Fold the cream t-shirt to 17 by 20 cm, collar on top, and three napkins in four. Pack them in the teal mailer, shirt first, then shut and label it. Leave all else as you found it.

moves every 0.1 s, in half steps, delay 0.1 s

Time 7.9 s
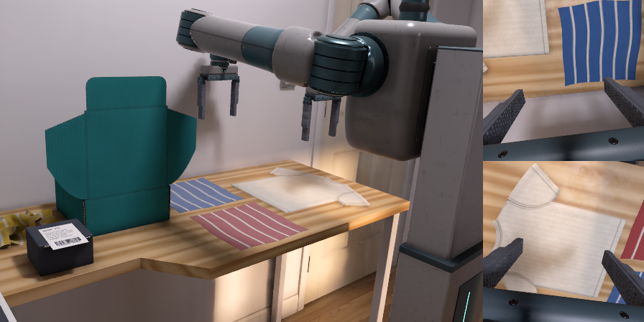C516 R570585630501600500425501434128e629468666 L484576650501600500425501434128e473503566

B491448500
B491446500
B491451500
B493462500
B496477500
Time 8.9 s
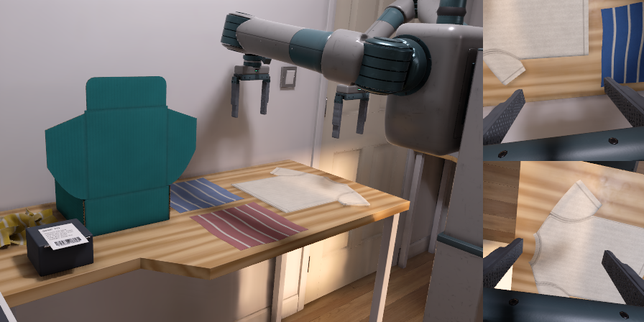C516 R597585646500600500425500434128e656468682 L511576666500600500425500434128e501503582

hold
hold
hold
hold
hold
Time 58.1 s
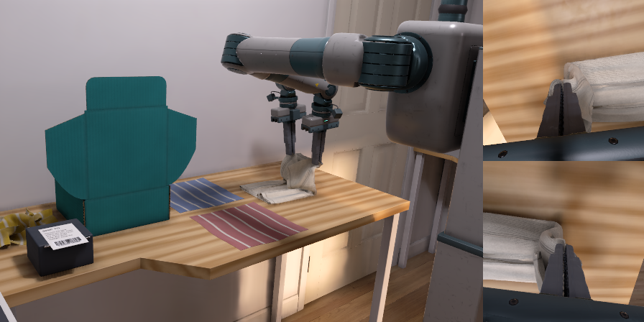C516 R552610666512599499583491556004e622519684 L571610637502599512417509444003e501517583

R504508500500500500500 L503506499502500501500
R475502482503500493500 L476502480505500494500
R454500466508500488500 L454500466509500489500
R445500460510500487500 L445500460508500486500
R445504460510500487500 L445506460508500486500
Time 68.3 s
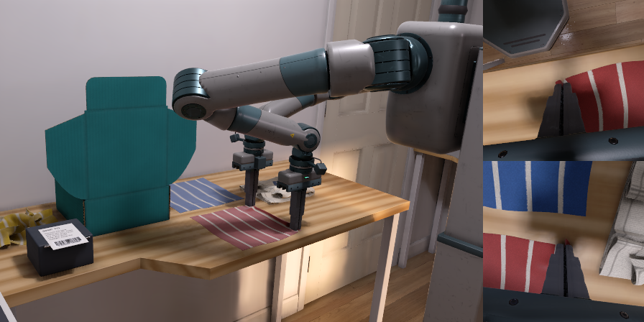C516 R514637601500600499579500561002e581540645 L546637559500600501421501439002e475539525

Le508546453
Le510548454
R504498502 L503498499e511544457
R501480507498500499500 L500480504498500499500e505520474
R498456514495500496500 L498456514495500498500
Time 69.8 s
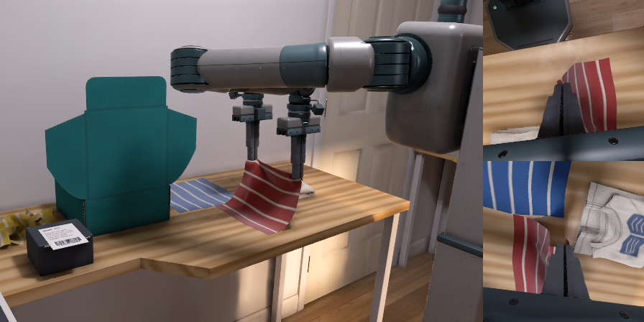C516 R514600613506600493579500561002e585518656 L546600571506600493421500439002e473524529

R523382528 L523384528
R528384530500500500500 L528386530
R540396538 L542398538e519422556
R557414549502500501500 L555414549500500500500e533432578
R571440562 L573440561502500501500e543446600
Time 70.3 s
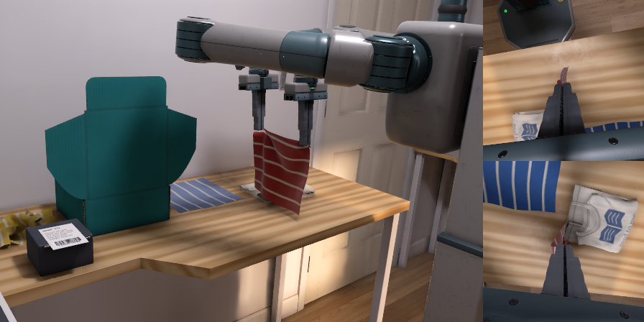C516 R519577619507599492579499561002e591505661 L550577578506600492421500439002e475506539

R584462572504500502500 L585462571504500502500e554460614
R591478576503500503500 L591480576503500503500
R595486577503500503500 L595488577505500502500
R596490575504500502500 L597490576
R596492575504500502500 L597492576505500502500
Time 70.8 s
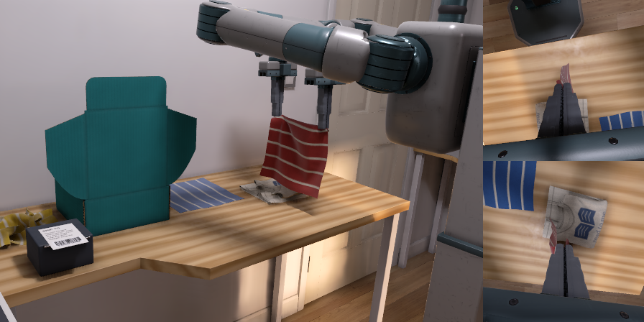C516 R534569633504600494579500561002e608499675 L566569592504600493421499439002e486497562

R596494575 L596494575
R595494577504500502500 L596496575504500502500e587488596
R595496577 L596496575504500502500
R596496575504500502500 L596498575505500502500
R594498575 L594500575
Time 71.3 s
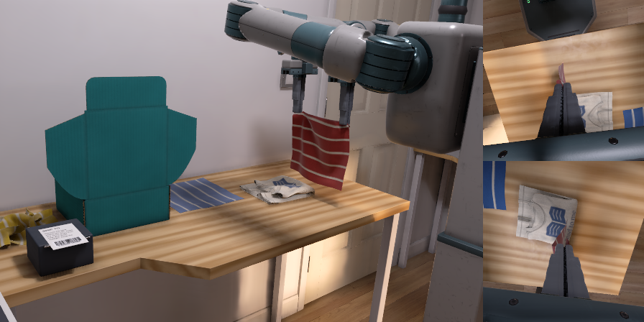C516 R553568649502600497579500561002e629498686 L585568608503600495421499439002e504495583

R594500575e607504530 L594502575
R594504575502500501500e609504525 L594504575504500502500
R594506575 L592506574
R595508573504500502500 L593510572
R592508574 L592510574504500500500
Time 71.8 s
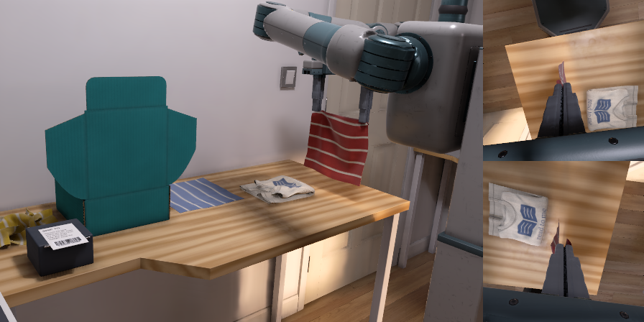C516 R572568665501600498579500561002e652499692 L604569624501600497421499439002e524495599

R593512572 L593512572
R590514573 L591516571504500500500
R589524570502500501500 L589526570504500502500
R583536565504500502500 L583538565
R566546549e572524495 L563546550
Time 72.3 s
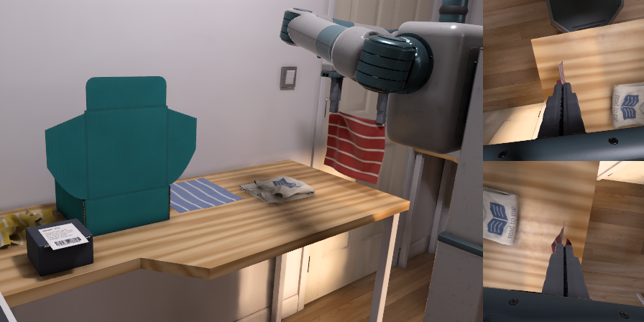C516 R591571681500600499579501561002e674503694 L623572639500600498421499439002e544498609

R542546530 L538546532504500500500e543542517
R520532513 L515534515e516534507
Le503526503
R501506498
hold
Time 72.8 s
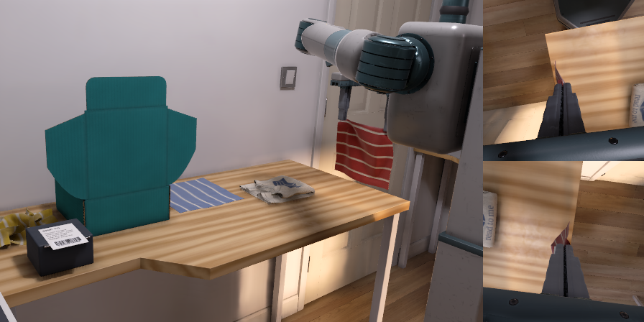C516 R600579688500600500579500561002e684507693 L631580646500600500421500439002e554504612

L502500496500498500500
hold
hold
hold
hold
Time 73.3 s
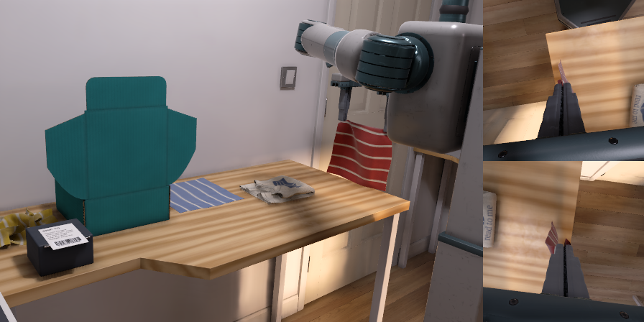C516 R600580688500600500579500561002e685507693 L631580647500600500421500438002e554505613

hold
R498496495
R496496494
hold
hold
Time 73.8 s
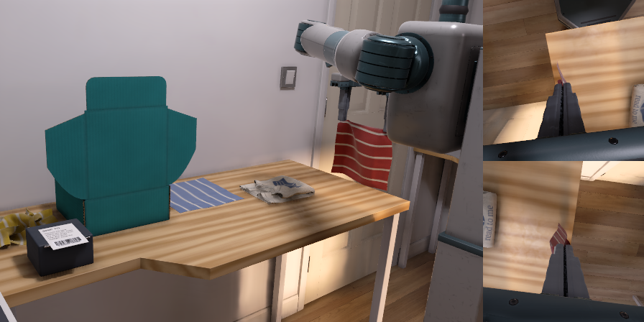C516 R600579688500600500579500561002e684507693 L631580647500600500421500438002e554505613

hold
hold
hold
R500498496
hold
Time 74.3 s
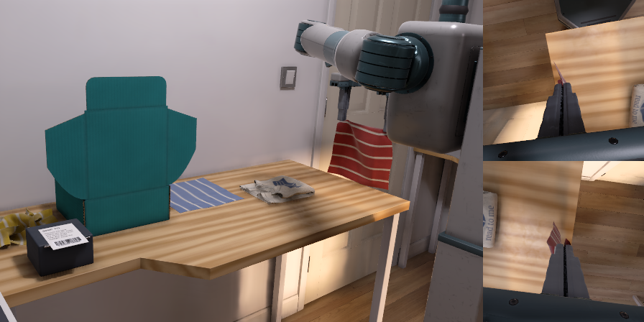C516 R599579687500600500579500561002e684507693 L631580646500600500421500438002e554505613

hold
hold
hold
hold
hold
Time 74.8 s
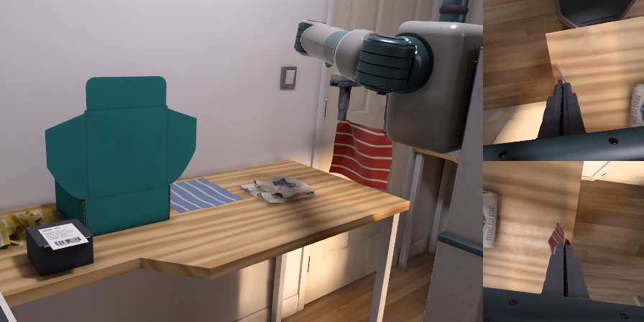C516 R599579687500600500579500561002e684507693 L631580646500600500421500438002e554505613

hold
hold
hold
hold
hold
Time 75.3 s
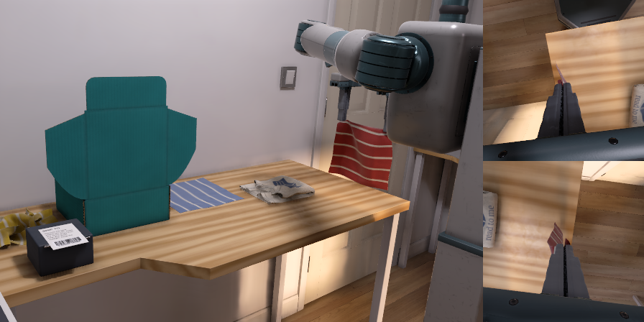C516 R599579687500600500579500561002e684507693 L631580647500600500421500438002e554505613

hold
hold
hold
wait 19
R497500497 L498500495
R492510492 L496510489500502500500
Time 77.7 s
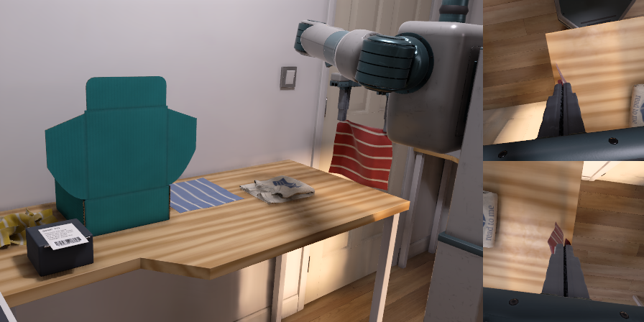C516 R599579687500600500579500561002e684507693 L631580646500600500421500438002e554505613

R482524486 L488524484
R473536477 L476536476
R464544468 L464544468
R455546463 L455546463
R453546459 L453546459
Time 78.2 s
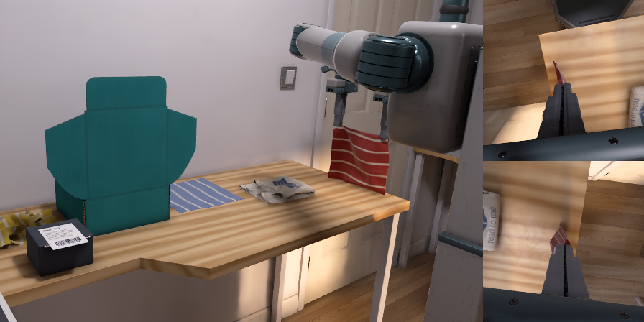C516 R595586684500600500579500561002e679509694 L627586643500600500421500439002e550507612

R452546461 L452548461
R454548462 L456550461
R455550464 L455552463
R457554463 L457552463
R458554466 L457554463
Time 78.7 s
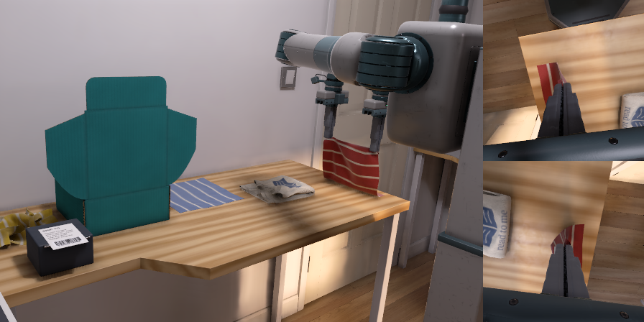C516 R585596677500600500579500561002e668515695 L618597636500600500421500439002e540513609

R459556464 L458556466
R460556467e443528494 L458558466
R462558468e446530493 L460558467
R461558469 L462558468
R463558470 L464558468
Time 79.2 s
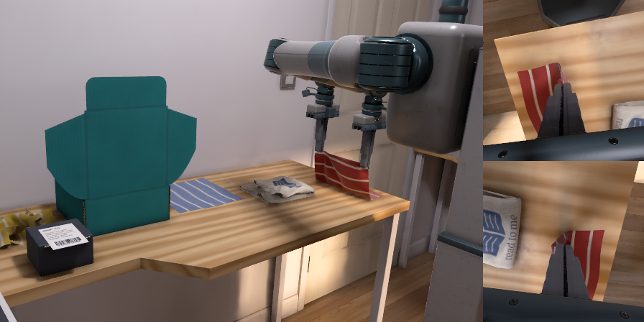C516 R577608671500600500579500561002e657521694 L609608629500600500421500439002e532519605

R470550474 L472550474
R477538479 L478538481
R487522485 L487522485
hold
L498502495
